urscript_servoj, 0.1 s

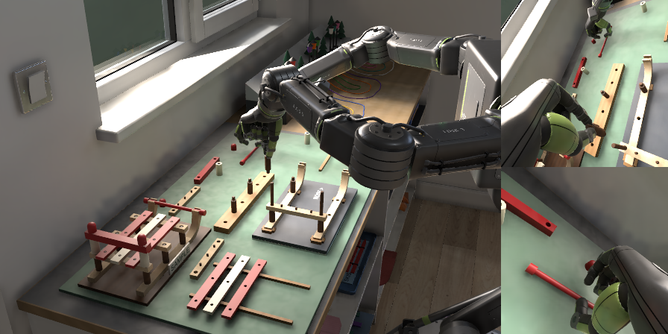R joints 86 47 -108 73 -120 45 -121, 632 -351 33, 0 0 -100, 97 -25 0, 10, tips 17 29 107, 17 64 108, 6 43 74, -10 40 66, -21 39 60. L joints 93 32 -85 89 94 -60 -3, 539 43 210, 1 0 -100, -51 86 0, 0, tips 15 -38 124, 17 -56 125, 6 -45 63, -10 -42 56, -22 -42 51. Torso joints 334. Base. Camera 405 1185 763, 13 -88 -46, -99 -14 -2
servoj([1.5022, 0.8282, -1.8774, 1.2799, -2.1009, 0.7827, -2.1034]) # right
rq_move(228) # right
set_thumb([0.017, 0.029, 0.107]) # right
set_index([0.017, 0.064, 0.108]) # right
set_middle([0.006, 0.043, 0.074]) # right
set_ring([-0.010, 0.040, 0.066]) # right
set_little([-0.021, 0.039, 0.060]) # right
servoj([1.6315, 0.5664, -1.4845, 1.5486, 1.6484, -1.0420, -0.0609]) # left
rq_move(255) # left
set_thumb([0.015, -0.038, 0.124]) # left
set_index([0.017, -0.056, 0.125]) # left
set_middle([0.006, -0.045, 0.063]) # left
set_ring([-0.010, -0.042, 0.056]) # left
set_little([-0.022, -0.042, 0.051]) # left
set_torso([0.334])
set_base([0.000, 0.000, 0.0000])

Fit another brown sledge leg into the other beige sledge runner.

servoj([1.5134, 0.8213, -1.9098, 1.2745, -2.0946, 0.7652, -2.0898]) # right
set_index([0.017, 0.065, 0.108]) # right
set_middle([0.006, 0.044, 0.075]) # right
servoj([1.6076, 0.6299, -1.5089, 1.7786, 1.5374, -1.0045, 0.1294]) # left
set_thumb([0.017, -0.048, 0.121]) # left
set_index([0.018, -0.047, 0.122]) # left
set_ring([-0.011, -0.042, 0.056]) # left
set_little([-0.022, -0.041, 0.051]) # left
set_torso([0.338])
set_base([0.000, 0.000, 0.0005])
